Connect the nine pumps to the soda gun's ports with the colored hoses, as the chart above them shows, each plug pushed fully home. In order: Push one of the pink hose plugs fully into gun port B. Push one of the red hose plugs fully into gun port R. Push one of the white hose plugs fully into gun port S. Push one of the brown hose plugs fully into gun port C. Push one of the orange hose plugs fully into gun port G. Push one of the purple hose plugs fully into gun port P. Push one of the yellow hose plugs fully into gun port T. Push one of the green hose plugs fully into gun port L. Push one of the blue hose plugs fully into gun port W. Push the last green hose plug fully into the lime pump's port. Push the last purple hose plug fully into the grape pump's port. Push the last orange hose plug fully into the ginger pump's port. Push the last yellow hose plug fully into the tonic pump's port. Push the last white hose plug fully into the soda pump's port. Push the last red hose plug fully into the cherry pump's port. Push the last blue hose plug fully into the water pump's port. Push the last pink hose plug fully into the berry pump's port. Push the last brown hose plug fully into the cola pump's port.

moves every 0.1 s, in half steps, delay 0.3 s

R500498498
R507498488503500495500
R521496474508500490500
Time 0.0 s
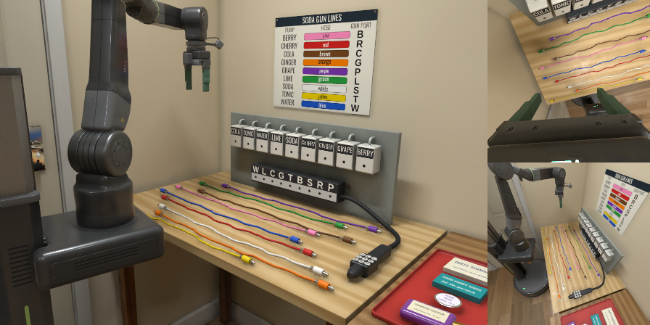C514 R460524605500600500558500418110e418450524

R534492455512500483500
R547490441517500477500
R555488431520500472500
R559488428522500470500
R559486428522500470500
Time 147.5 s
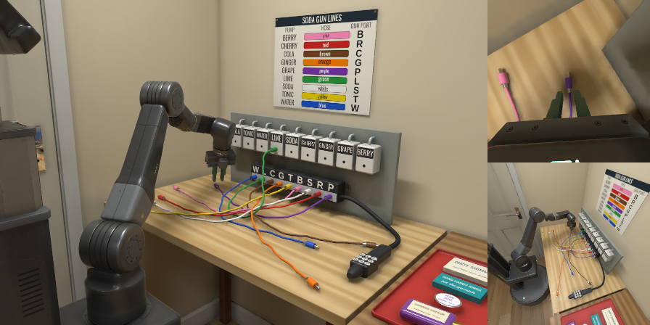C514 R475615641487593535594500535022e441526544

R500504498500500500497
R500516498
R500528498500500502500
R500532498
R501526498
R501520498
R500514498
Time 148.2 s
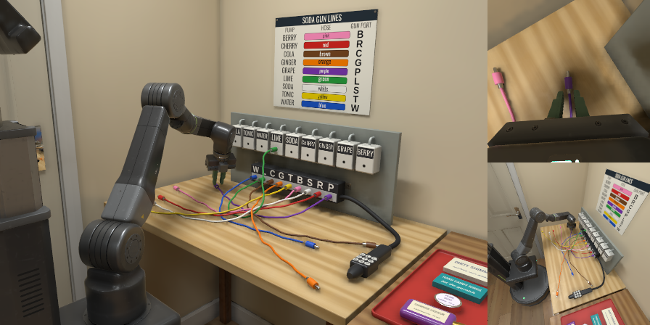C514 R475621641486593535594500535019e442527546

hold
hold
R501496498500500500481
hold
R500498498
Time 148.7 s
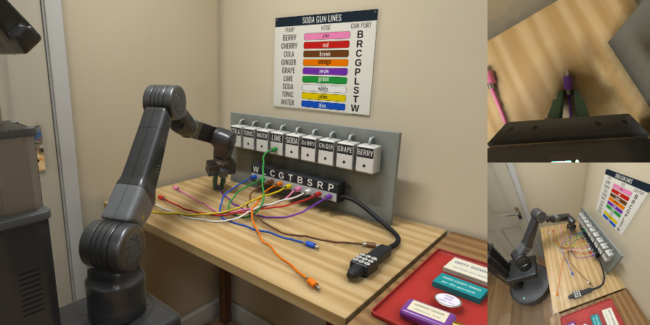C514 R475624641486593535594500535019e443528547

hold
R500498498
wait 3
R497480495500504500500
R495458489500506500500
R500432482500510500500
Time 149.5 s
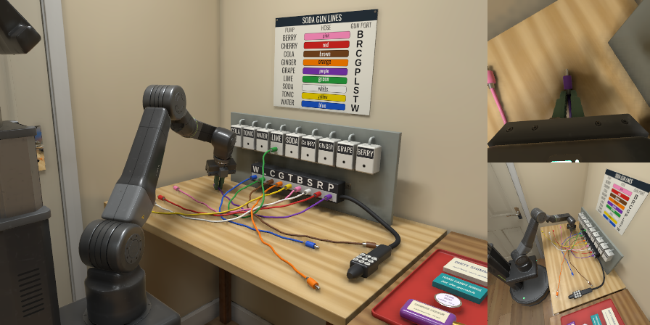C514 R475624641486593535594500535008e443528547

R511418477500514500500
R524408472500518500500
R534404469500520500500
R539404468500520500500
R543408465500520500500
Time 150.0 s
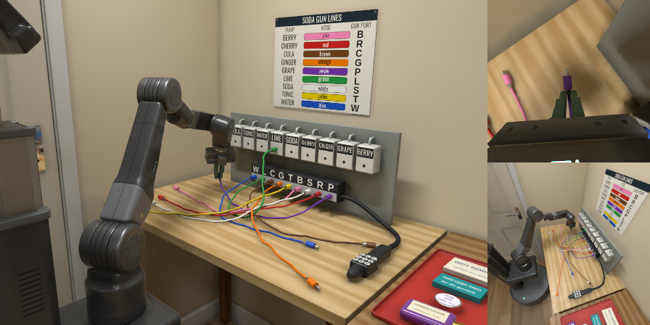C514 R477606636490593536597500525009e440521538

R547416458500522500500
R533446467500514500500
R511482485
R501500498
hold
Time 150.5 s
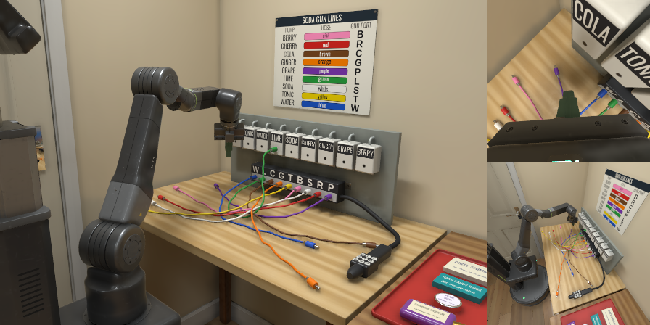C514 R488584627497593538600501507000e440515527

hold
R491512506500498500510
R483528516500494500516
R473548525500490500500
R466560531500486500511
R461572536500484500500
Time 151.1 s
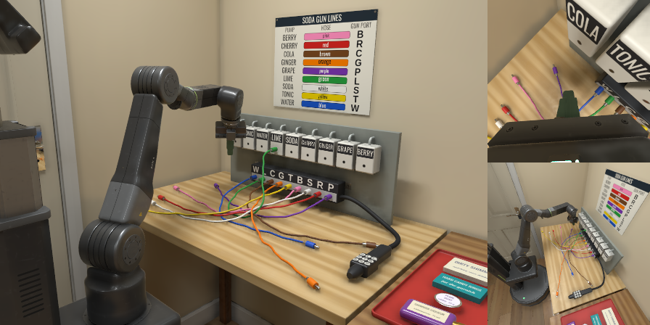C514 R487587628496593537600501508000e440516529

R465578535502482500500
R470574530502482500500
R477564522500486500500
R482548513500490500500
R489532507502492500500
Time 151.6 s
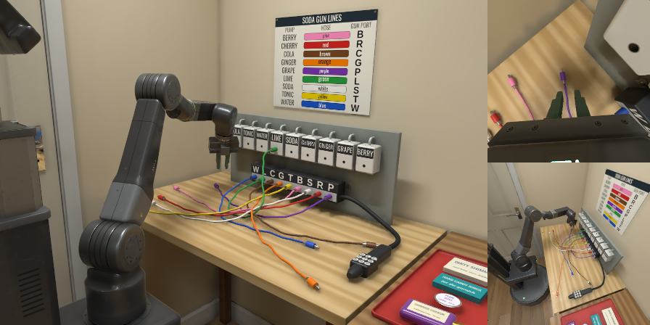C514 R478605637491593537597500522021e441522540

R494514501
hold
hold
hold
hold
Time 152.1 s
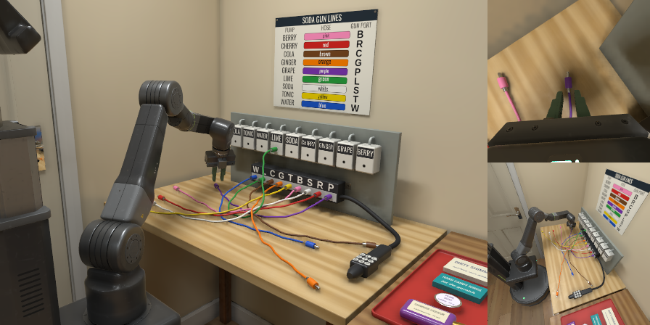C514 R475615641489593536595500530021e441525543

hold
R501496498
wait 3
R500512498500500500497
R500524500
R500532500
R500530498500502498500
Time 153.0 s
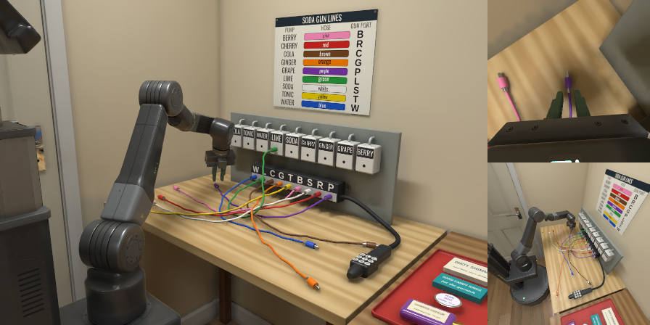C514 R475616641489593536596500530021e441525544

R500526498
R500518498500500500500
R500510498
hold
hold
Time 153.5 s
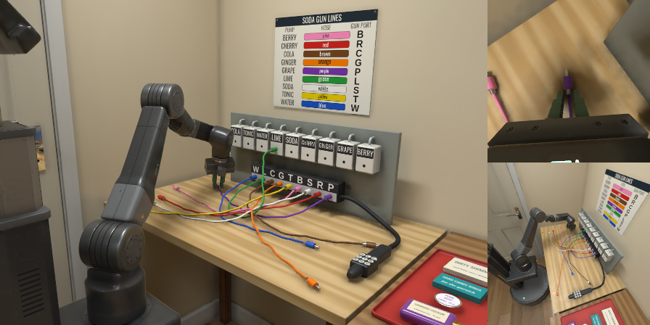C514 R475624641490593536596500529018e442528546

R500496498500500500482
hold
hold
hold
hold
hold
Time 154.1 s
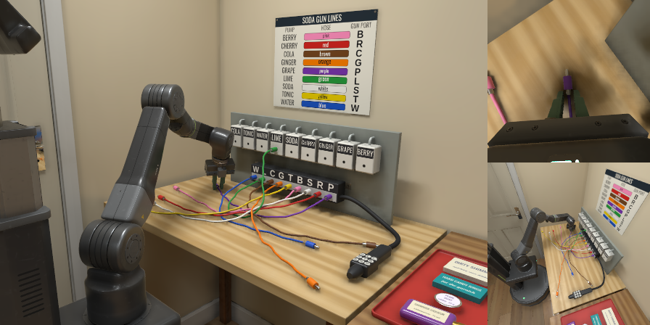C514 R475624641489593536596500529018e442528546

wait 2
R501478498500502500500
R501458498500504500500
R506440492500508500500
R511434485500510500500
R518428479500512500500
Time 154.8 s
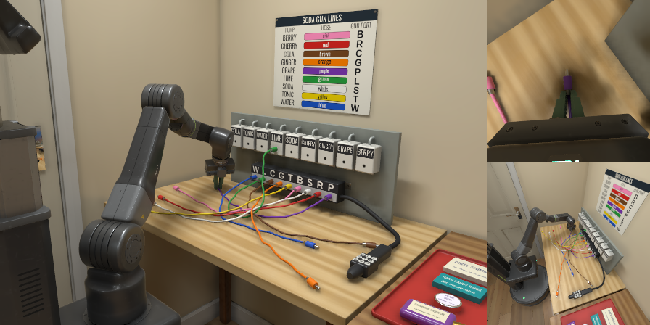C514 R475621641490593536596500528008e441526545

R521426476500514500500
R522426474500514500500
R524428472500514500500
R527428469500516500500
R531430466500516500500
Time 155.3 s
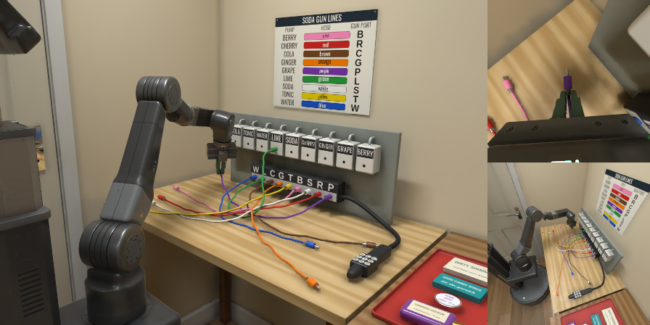C514 R479603637494593537598500517008e440520536

R536432460500516500500
R542436453500518500500
R546442445500518500500
R551448440500518500500
R556454435500518500500
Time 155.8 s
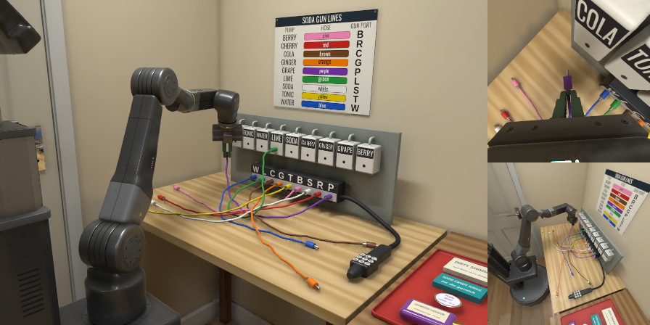C514 R488585628499593537600500503008e440514527

R560458432500518498500
R562460431500518498500
R561464430500518500500
R561472430500518500500
R563482427498518500500
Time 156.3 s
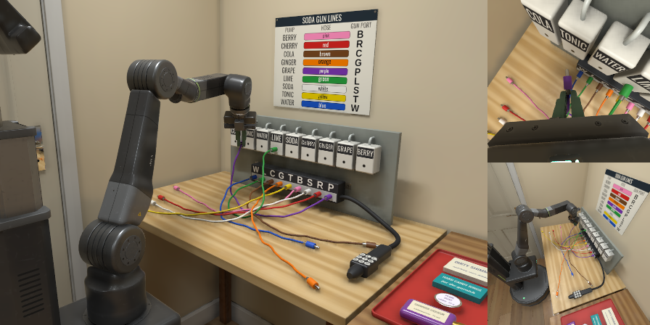C514 R502572611506593537599500486008e441510516

R564494425498520500500
R564504425500520498500
R564510427500518498500
R563512427500518500500
R562514425500518500500
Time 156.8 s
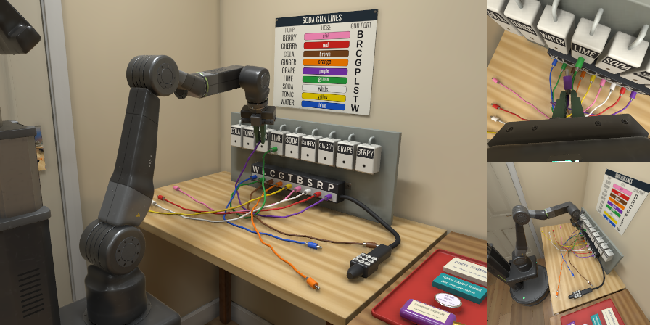C514 R519568591512593535595500468008e444508508

R562514425500518498500
R564514425498518499500
R564516427498518499500
R563514427500518500500
R563514427500518500500
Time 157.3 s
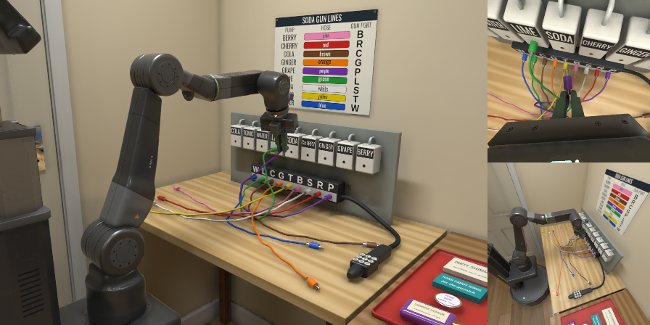C514 R536571571518593533588500453008e448508503

R565514429500518498500
R567514436500518498500
R572510464500518498500
R570506493500516498500
R554502511498510500500
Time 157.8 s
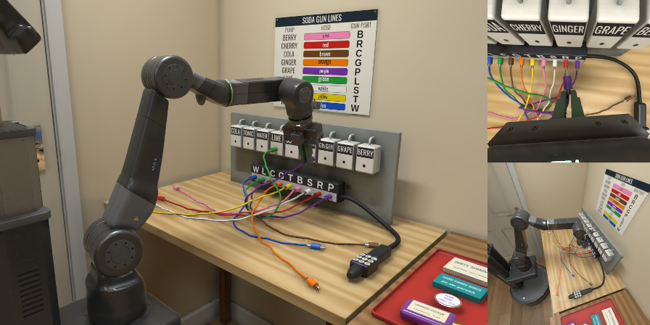C514 R554576552523593529579500439008e456509500

R534498514500506500500
R515496511
R503498503
hold
hold
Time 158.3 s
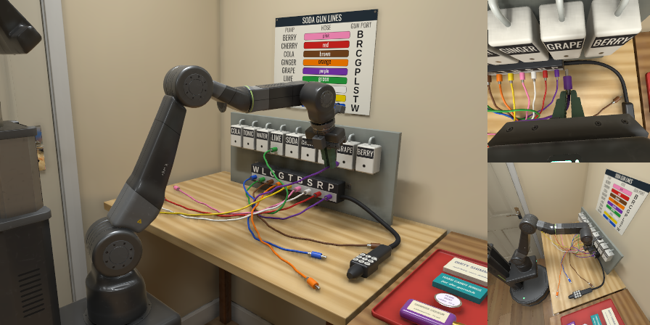C514 R569577551526593527572500430008e466515505

hold
hold
R496498501
hold
hold
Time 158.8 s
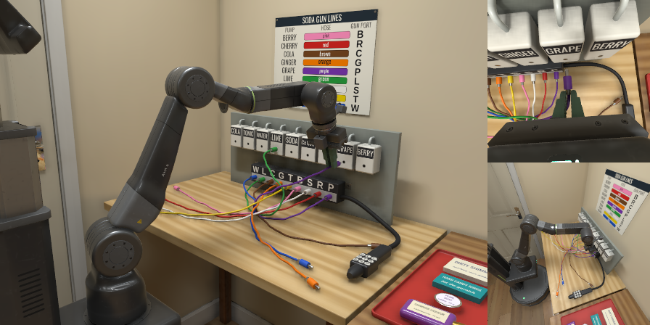C514 R569577551526593527572500430008e466515505

hold
R508498508
R516500517499500502500
R519502520
R516500517
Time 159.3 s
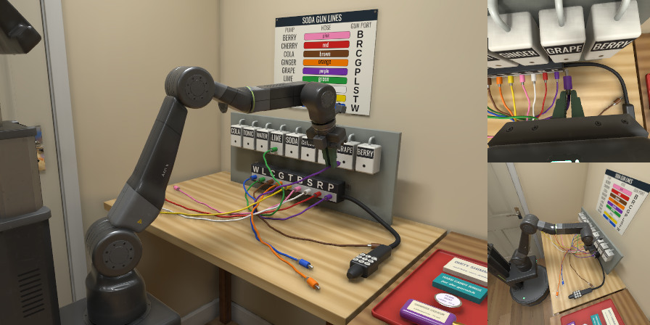C514 R569577552526593527572500431008e467515505

R512496514
R512498514501498498500
R515498519
R520500522503500495500
R520500524
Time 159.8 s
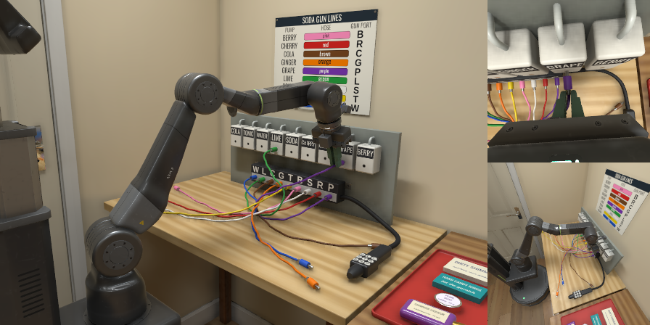C514 R573578556524593526572500431008e472519509

R526500529507500494500
hold
R520502522
hold
hold
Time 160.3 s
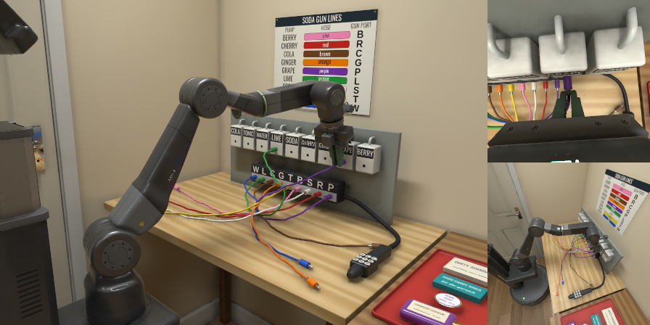C514 R575578558523594526573501431008e475522511

R512500516504502493500
R504500509
R500500502505500495500
R498500499503500497514
R496500499
hold
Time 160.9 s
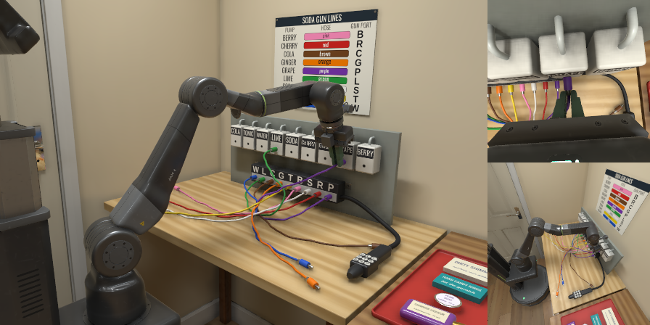C514 R575578558525593526572500431008e474521510

hold
hold
R498496499
hold
hold
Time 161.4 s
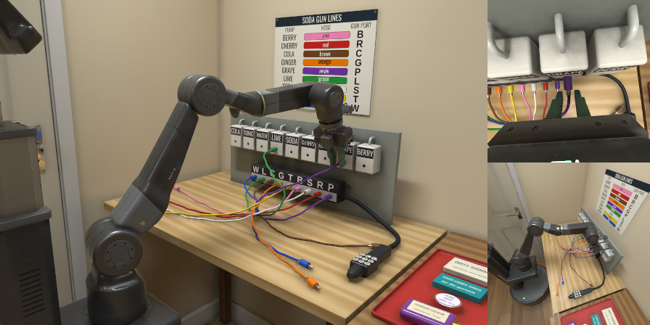C514 R575578558525593527572500430022e473520510

hold
R489482488500506500500
R480468476498516500500
R473458463498526500500
R471460456500534500500
R473468449500536500500
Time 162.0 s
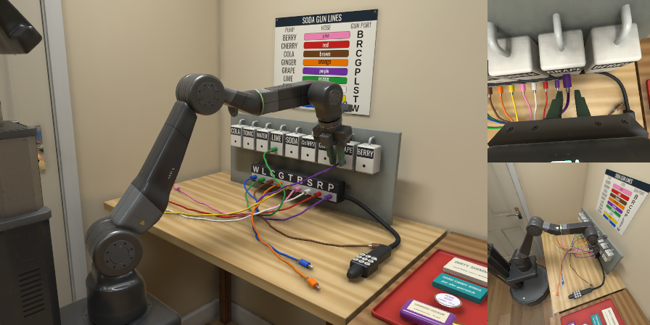C514 R573575555527593525568500427022e470518508

R477478446499538502500
R480490443499538502500
R481500441498538500500
R479508439500536500500
R479516437500536502500
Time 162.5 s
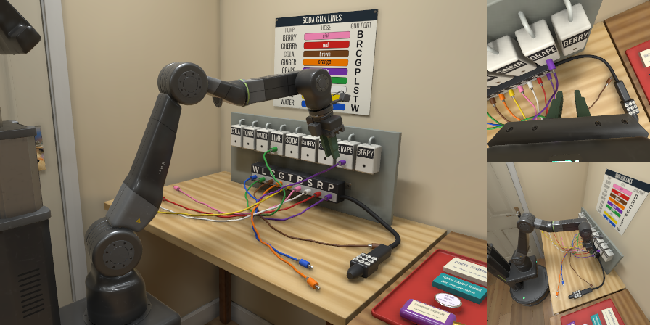C514 R566568542532594514540500408022e460512502

R478524435499538502500
R476534436498538500500
R476538434500536500500
R475540432500536502500
R476542434499538502500
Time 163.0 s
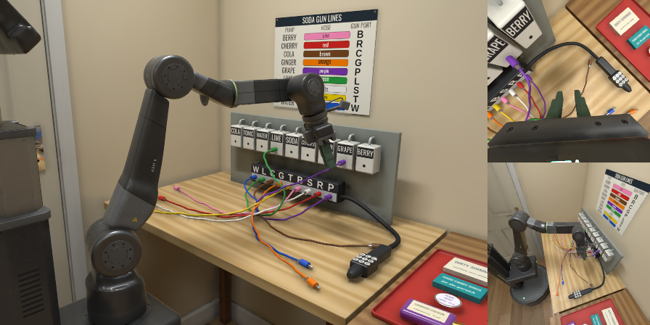C514 R561574525534594502506500400022e453508496

R476544434498538500500
R474544434500538500500
R474544434500536502500
R475542432500536502500
R473542432500538500500
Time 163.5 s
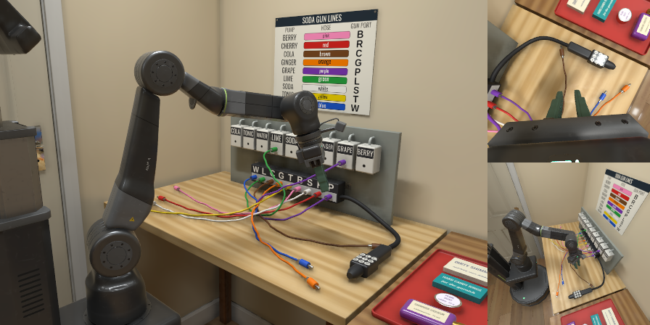C514 R554586507532594490471500404022e449506492

R474542434500538500500
R474544434500538502500
R474544434500538502500
R474544434500536500500
R474542436500536500500
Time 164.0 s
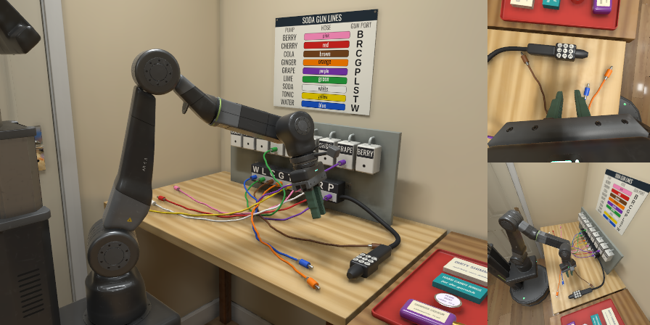C514 R548598489526595481440500420022e449505488

R474542436500538502500
R474542436500536502500
R475540440500534500500
R478532454500528500500
R486522468500518500500
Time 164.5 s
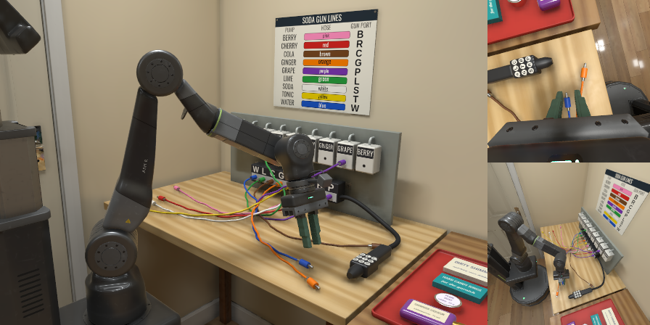C514 R541610472517595474416500445022e452506486

R492510483500508500500
hold
R498498500
R499498502498500500500
hold
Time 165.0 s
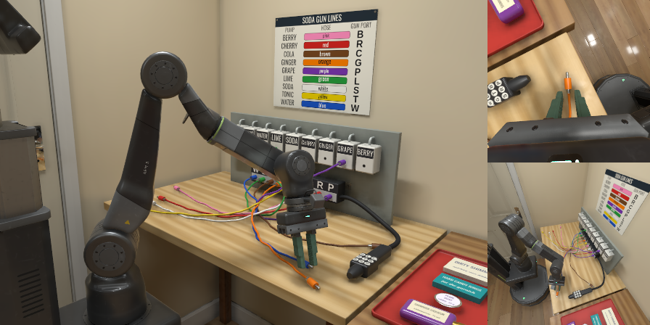C514 R538615464513595472409500458022e455507484

R498498500
R500500500500500500497
R499512502
R499524504502502500500
R499532504
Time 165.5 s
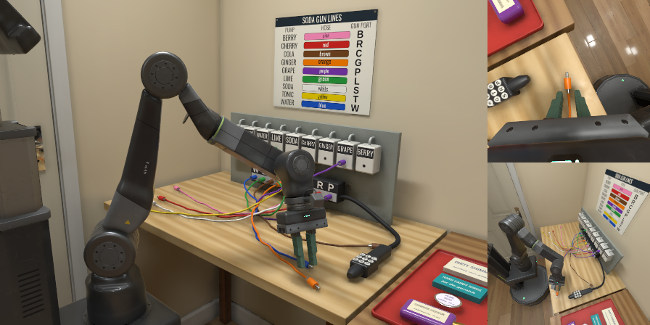C514 R538615464512595472409499458022e455507484

R499532502
R499526502
R498518500
R498510500
hold
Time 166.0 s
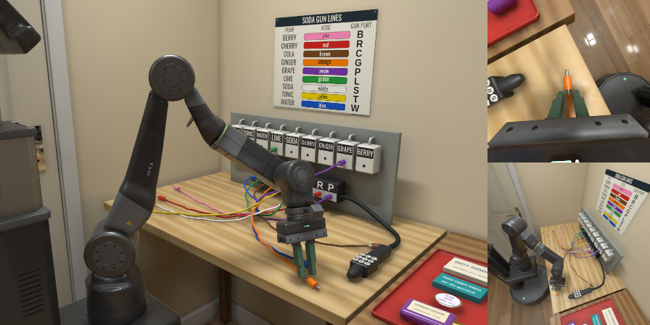C514 R538623465512595472409500459019e460509485

hold
R498498500500500498481
hold
R498498500500500500500
hold
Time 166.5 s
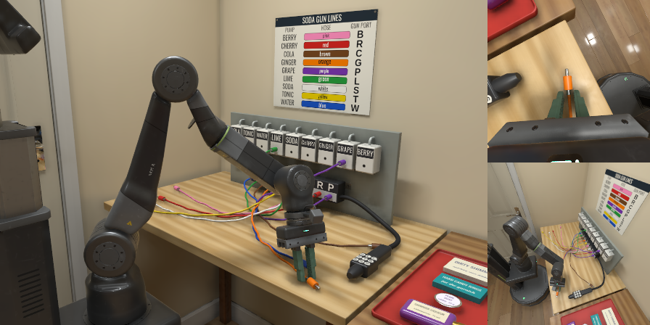C514 R538624465513595472409500459019e460509485

hold
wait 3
R500478500500494500500
R501456504500486500500
R501442520500476500500
R503438538500468500500
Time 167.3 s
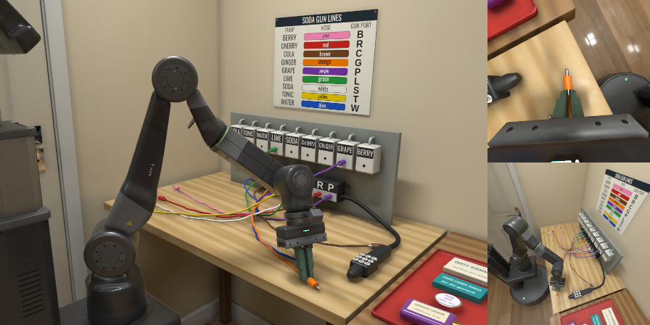C514 R538624465512595472409500459007e459509485

R507440554500464500500
R509448562500462500500
R509452564500462500500
R509452564500462500500
R508452566502462500500
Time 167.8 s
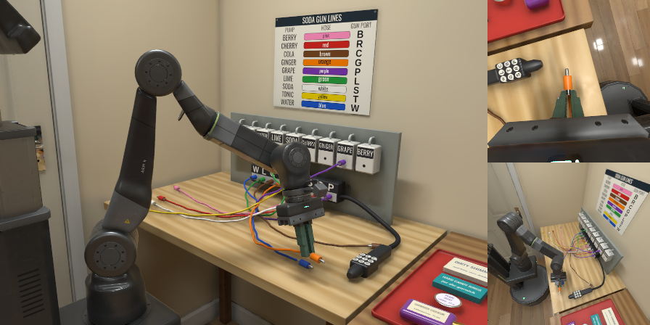C514 R539609474519595476423500436007e449505486

R508452566502462500500
R510452566500462500500
R510452566500462500500
R508452566500462500500
R506452566502460500500
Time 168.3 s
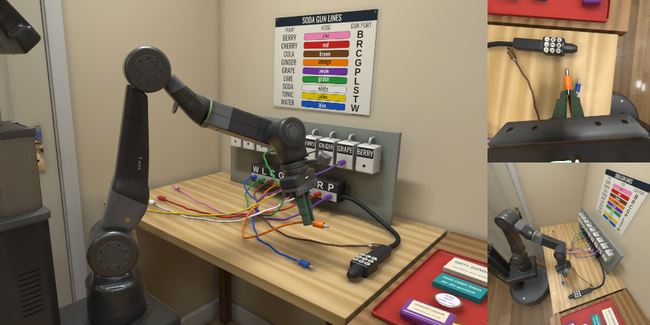C514 R542596491527595485451500413007e443504487

R507452564502460500500
R507452564500462500500
R508454566500462500500
R506456568500462500500
R506458568502462500500
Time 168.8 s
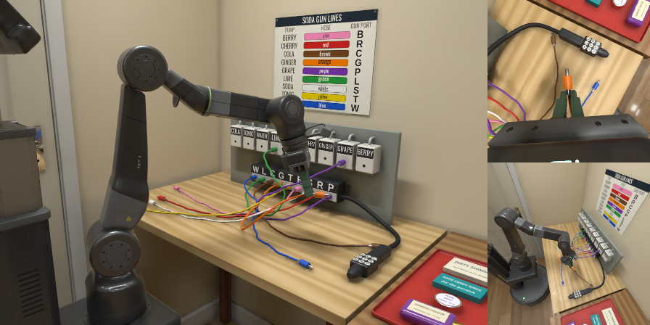C514 R545583509531595496485500401007e441504489

R507462570502462500500
R507470572500462500500
R508478574500462500500
R507484579502462500500
R507490579502462500500
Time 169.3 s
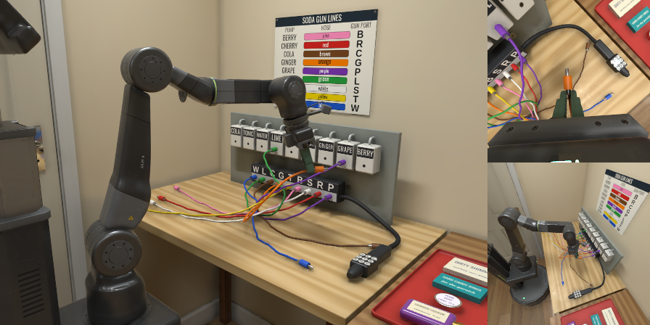C514 R548572528530595507521500402007e445505493

R509500578500462500500
R510512576500462500500
R518528574502464500500
R525536568502468500500
R523532552500478500500
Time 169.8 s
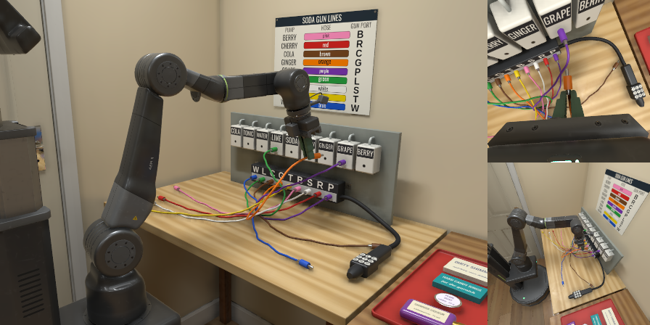C514 R551570549526595516554500416007e453509502

R514520534500486500500
R506508515501492498500
hold
hold
hold
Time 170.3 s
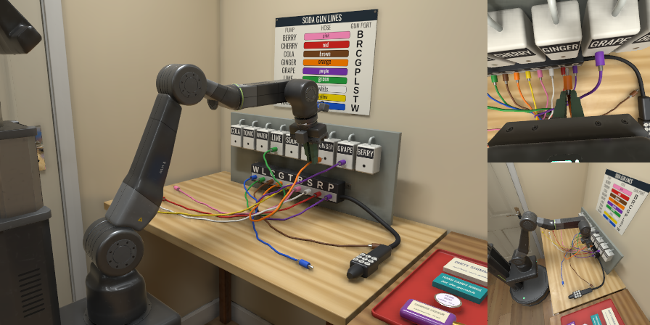C514 R556578563521595522572500430007e461514509

R506500509
R514500517499500502500
R517500520
R514498517
R512498514
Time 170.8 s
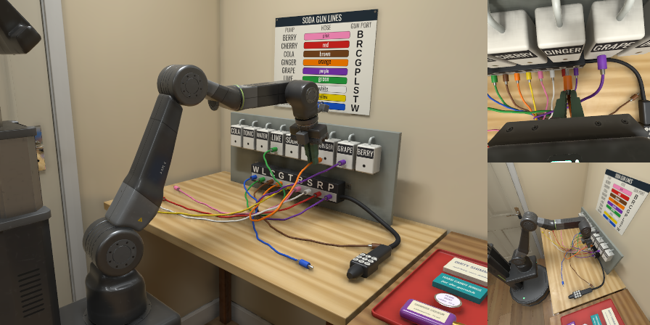C514 R558578565522595523572500431007e463515511

R512498514
R516500517501500498500
R517500519503502495500
R520500522505502495500
R525502527
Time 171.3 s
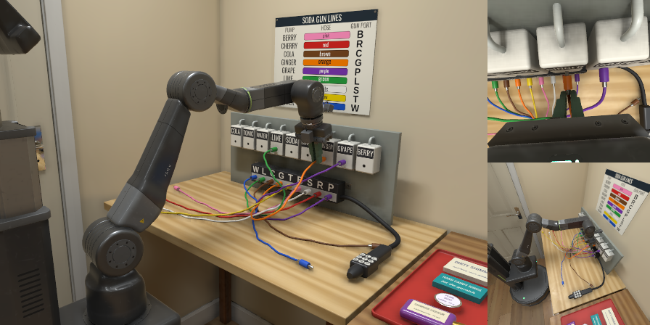C514 R561578569520596521572500431007e467519514

R522502523
hold
R517500519506500492500
hold
hold
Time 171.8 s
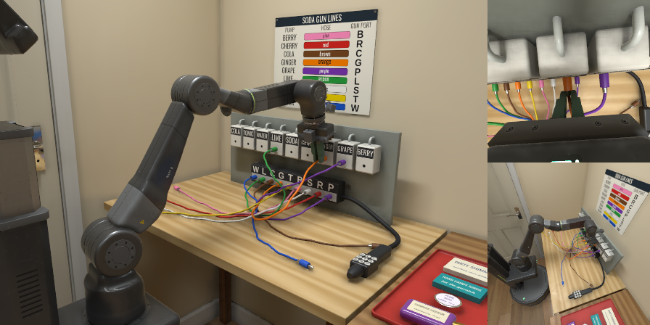C514 R562578570520596521572500430008e469521516

R511500512505500495500
R506500507
R500500502
R498500499501500498514
R498500499
R498500499
hold
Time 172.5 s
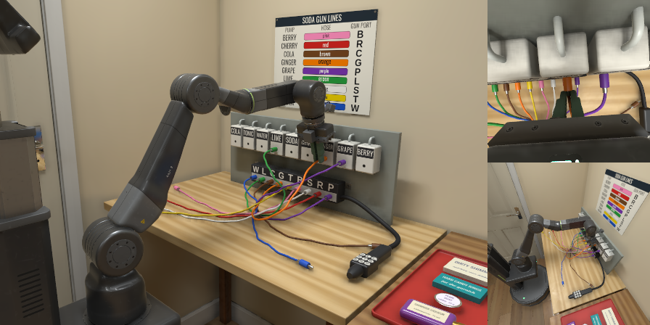C514 R562578570521595522572500430007e468519515

hold
hold
hold
hold
R489482488500494500500
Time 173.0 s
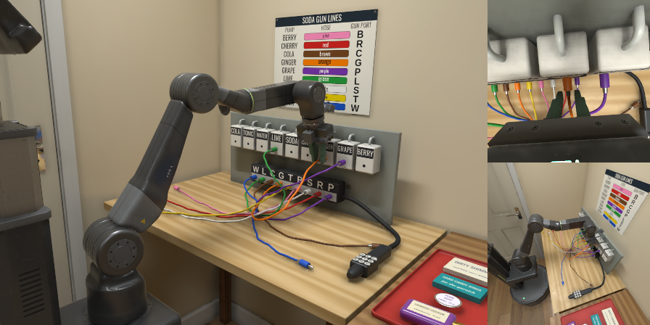C514 R562578570521595522572500430021e468519515

R477466481500488500500
R456454478502480500500
R438456482500472500500
R424464492500466500500
R417476504500462500500
